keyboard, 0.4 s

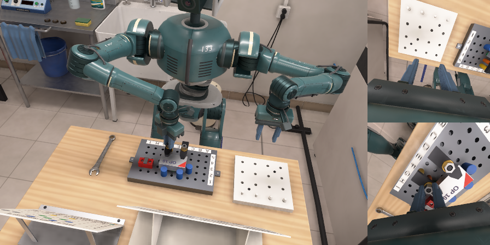R -19 793 725, -1 100 0, 68 0 -73, 17. L 318 687 673, 0 100 0, -99 0 15, 46. Base. Camera 874, 3 68 73, 100 -5 0

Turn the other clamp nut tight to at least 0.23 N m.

R> z11
